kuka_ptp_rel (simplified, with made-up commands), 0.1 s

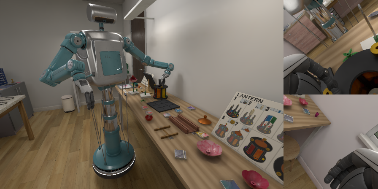R joints -4 40 5 121 25 -79 30, 400 -387 242, 0 0 -100, 97 -25 0, 30, tips 15 25 124, 21 69 125, 4 70 126. L joints 16 51 -9 60 83 -101 -126, 310 483 147, 0 0 -100, 32 95 0, 0, tips 13 -41 121, 23 -46 120, 7 -45 63. Torso joints 508. Base. Camera 1021 -691 499, -62 72 -31, 77 64 -3

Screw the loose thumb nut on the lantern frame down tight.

R: PTP_REL {A1 0.21, A2 -0.02, A3 -0.14, A4 -0.22, A5 -0.01, A6 0.01, A7 -0.04}
R: GRIP(29.9)
L: PTP_REL {A1 0.28, A2 -0.11, A3 -0.16, A4 -0.18, A5 -0.11, A6 -0.05, A7 0.03}
